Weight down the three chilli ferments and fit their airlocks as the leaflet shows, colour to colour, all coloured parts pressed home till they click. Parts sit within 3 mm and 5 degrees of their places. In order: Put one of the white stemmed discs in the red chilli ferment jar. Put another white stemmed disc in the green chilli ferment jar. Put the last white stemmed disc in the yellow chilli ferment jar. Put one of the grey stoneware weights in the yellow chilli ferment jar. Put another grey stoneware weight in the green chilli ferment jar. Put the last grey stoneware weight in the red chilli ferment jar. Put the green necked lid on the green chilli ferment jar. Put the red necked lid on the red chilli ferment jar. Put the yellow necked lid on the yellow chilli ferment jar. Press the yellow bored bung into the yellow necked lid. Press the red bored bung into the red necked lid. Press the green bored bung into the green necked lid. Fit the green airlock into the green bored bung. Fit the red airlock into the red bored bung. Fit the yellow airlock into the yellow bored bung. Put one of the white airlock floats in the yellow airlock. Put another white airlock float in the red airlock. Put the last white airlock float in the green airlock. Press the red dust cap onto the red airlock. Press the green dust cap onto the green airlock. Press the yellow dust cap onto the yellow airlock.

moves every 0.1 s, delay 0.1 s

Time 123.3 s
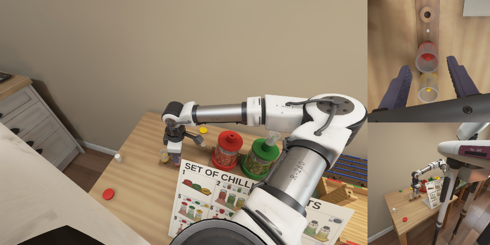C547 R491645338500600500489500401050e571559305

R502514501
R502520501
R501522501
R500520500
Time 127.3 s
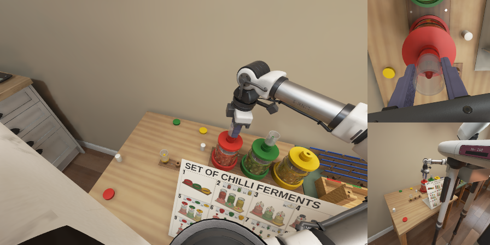C547 R545616346500600500487500401034e591556268

R500502500
R500501500
hold
hold
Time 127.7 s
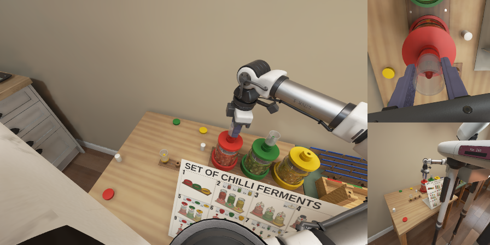C547 R544616345500600500487500401034e591556267

R500501500500500500516
hold
hold
hold
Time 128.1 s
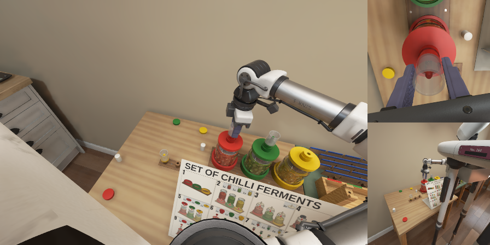C547 R544616345500600500487500401044e591556267

hold
hold
R500494500
R500483500
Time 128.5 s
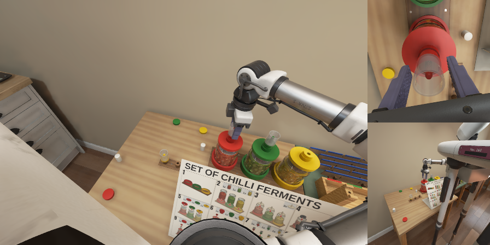C547 R544616345500600500487500401050e591556267

R499476500
R497476500
R489485501
R476498502
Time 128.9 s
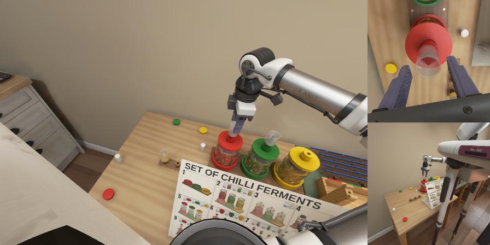C547 R544607345500600500487500401050e590552267

R461510502
R449519502
R442525502
R440529502500501501500
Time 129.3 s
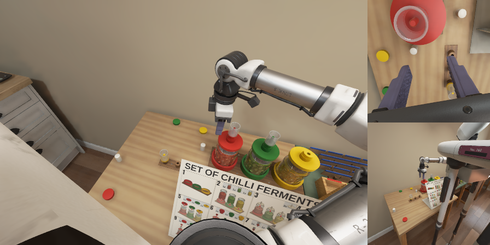C547 R526612346501600500487500401050e587551276

R440531500
R441532499
R442534497
R444536496501501500500
